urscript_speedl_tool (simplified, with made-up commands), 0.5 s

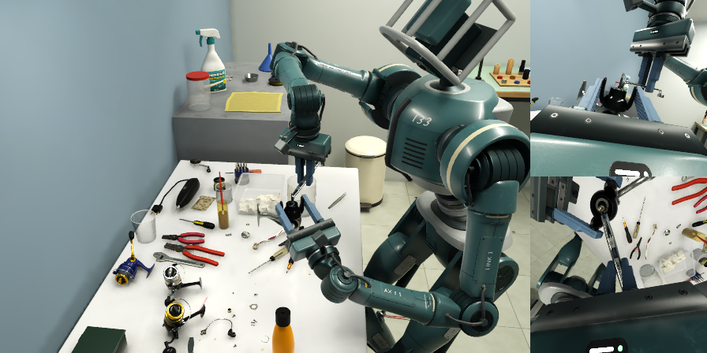R 82 575 1010, 3 99 10, -90 -2 44, 12. L 48 600 933, -42 -43 80, 90 -9 43, 56. Base. Camera 1609, -1 49 87, 100 2 0

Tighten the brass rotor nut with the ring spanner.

right: speedl(in_tool([0.088, 0.143, -0.018, -0.30, -0.07, -2.15]), a=5)
right: rq_move(255)
left: speedl(in_tool([0.000, 0.000, 0.000, 0.00, 0.00, 0.00]), a=5)
left: rq_move(147)
set_base([0.000, 0.000, 0.000])
